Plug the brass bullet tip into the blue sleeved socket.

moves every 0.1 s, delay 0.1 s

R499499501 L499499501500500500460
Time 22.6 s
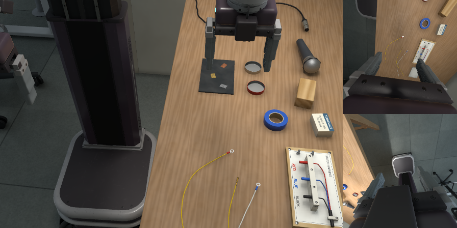C547 R426622374500600501400500508094e408509412 L534615385499600501600501492094e510499416

L499506498500501500460
L500518494500502499460
L501531489500504499460
L501540486500505499476
L502544484499505499500
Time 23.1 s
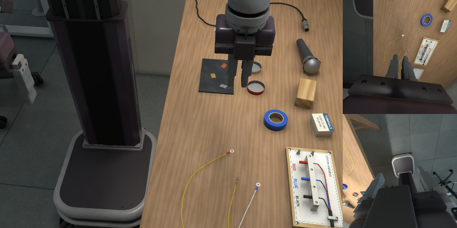C547 R426621374500600501400499508094e408509412 L534624381500600501599500488012e512505411

L502545483499505498500
L501544484499505498500
L500544485499506498500
L501544485499506498500
L501543485499505499500
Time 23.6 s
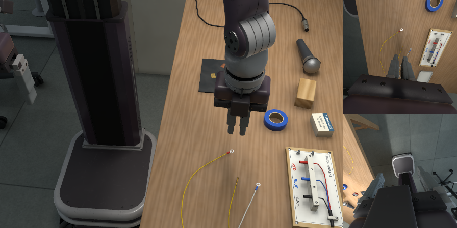C547 R426621374500600501400499508094e408509412 L535649372502600501598498478012e517526399

L501541486499504499500
L501540486499504498500
L501538487498505498500
L501537489498504499500
L501532492499503499500
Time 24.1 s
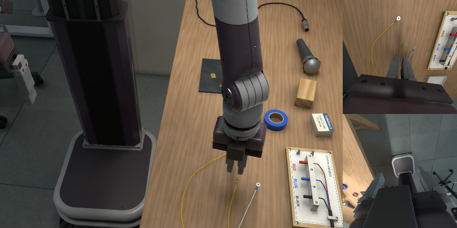C547 R426621373500600501400499508094e408509412 L536671365504600500595497470012e518549392

L501524494
L500514496499501499500
L500505499499501499500
hold
hold
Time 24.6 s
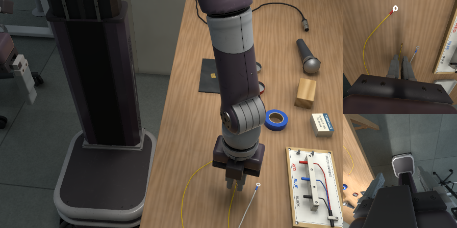C547 R426621374500600501400499508094e408509412 L537680362505600500594496468012e517561391

hold
hold
L499498501
L498497501
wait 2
L499500501
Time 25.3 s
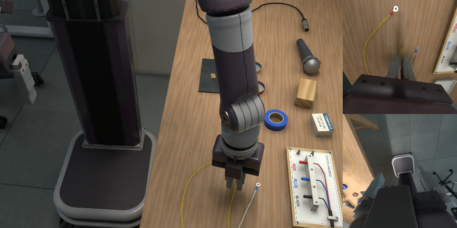C547 R426621374500600501400499508094e408509412 L536680362505600500594496468012e517561391

L500505501
L500511501500501500500
L500514502
L500513501
L500510501
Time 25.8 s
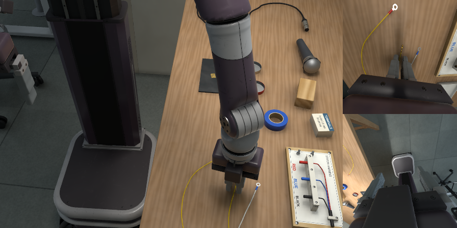C547 R426621374500600501400499508094e408509412 L537684363504600500594496467012e517565392

L499506501
L499502501
hold
hold
L499501501500500500488
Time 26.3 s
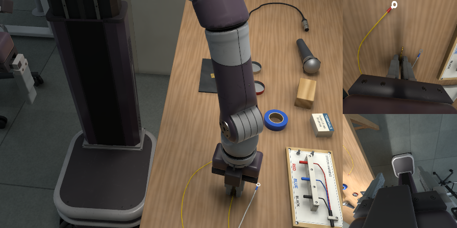C547 R426621374500600501400499508094e408509412 L537687363504600500594496467012e517569392

hold
hold
hold
L500499501
L500488501500503499500
L500474501500506499500
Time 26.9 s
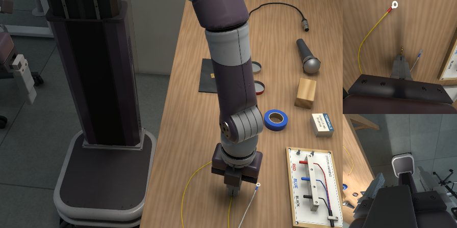C547 R426621374500600501400499508094e408509412 L537687363504600500594496467001e517569392

L499460501500508500500
L498452502501509501500
L499449502501510500500
L499450503501510500500
L499450502501510501500
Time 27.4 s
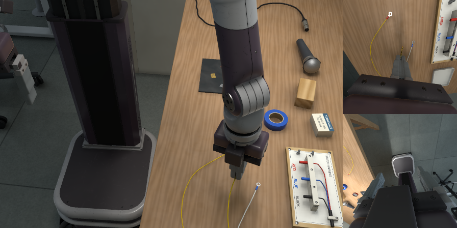C547 R426621374499600501400499508094e408509412 L537668363505600499588495453001e517548392

L500450502501511501500
L500451503501512501500
L501455503501513501500
L505469503501515500500
L508486502501517500500
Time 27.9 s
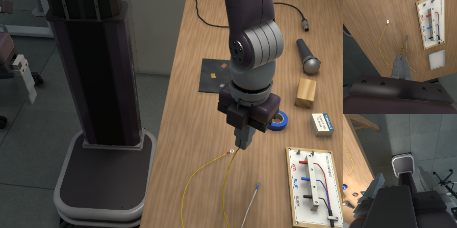C547 R426621374499600501400499508094e408509412 L537643363503600499577496436000e515526397

L510503503502518500500
L512514503502518500500
L514522503501517500500
L514526502500517500500
L514528503500518500500
